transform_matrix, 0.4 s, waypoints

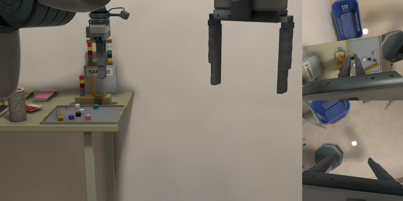R 389 -459 1036, 0 0 -100, 0 -100 0, 128. L 733 238 922, -1 0 -100, -84 -54 1, 16. Camera -477 -885 1244, 77 59 -25, 60 -80 -2
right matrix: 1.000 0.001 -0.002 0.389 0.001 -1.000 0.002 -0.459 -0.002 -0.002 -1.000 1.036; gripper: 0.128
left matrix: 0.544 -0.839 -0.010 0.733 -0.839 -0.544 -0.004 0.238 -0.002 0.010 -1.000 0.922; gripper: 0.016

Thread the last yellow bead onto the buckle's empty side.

right matrix: 1.000 0.001 -0.002 0.389 0.001 -1.000 0.003 -0.459 -0.002 -0.003 -1.000 1.036
left matrix: 0.545 -0.839 -0.002 0.787 -0.839 -0.545 0.001 0.289 -0.002 0.001 -1.000 0.939; gripper: 0.010
